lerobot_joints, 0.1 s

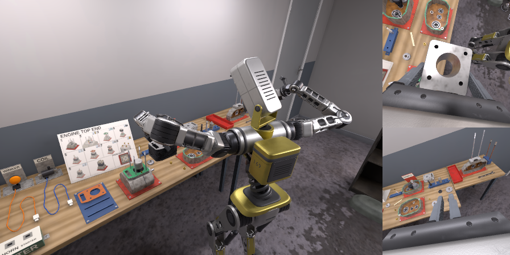R joints 68 100 -32 128 -85 64 24, 406 -347 449, 80 17 -57, 20 -98 0, 14. L joints 27 124 -40 110 -32 68 -85, 301 410 298, 15 -47 -87, -95 -31 1, 98. Torso joints 414. Base. Camera -596 633 893, 81 -35 -47, -38 -93 4
{"right_j1.pos": 67.6, "right_j2.pos": 99.9, "right_j3.pos": -32.3, "right_j4.pos": 127.5, "right_j5.pos": -84.9, "right_j6.pos": 63.9, "right_j7.pos": 24.4, "right_grip.pos": 12, "left_j1.pos": 27.3, "left_j2.pos": 124.1, "left_j3.pos": -39.9, "left_j4.pos": 110.3, "left_j5.pos": -32.5, "left_j6.pos": 68.3, "left_j7.pos": -85.0, "left_grip.pos": 89, "t1.pos": 414.0, "forward.pos": 0.0, "left.pos": 0.0, "turn_left.pos": 0.0}

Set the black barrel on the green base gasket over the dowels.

{"right_j1.pos": 67.7, "right_j2.pos": 100.4, "right_j3.pos": -32.7, "right_j4.pos": 127.6, "right_j5.pos": -84.7, "right_j6.pos": 63.4, "right_j7.pos": 24.2, "right_grip.pos": 12, "left_j1.pos": 32.7, "left_j2.pos": 127.6, "left_j3.pos": -45.5, "left_j4.pos": 104.0, "left_j5.pos": -30.0, "left_j6.pos": 76.5, "left_j7.pos": -92.5, "left_grip.pos": 80, "t1.pos": 414.6, "forward.pos": -0.1, "left.pos": 0.0, "turn_left.pos": 0.0}
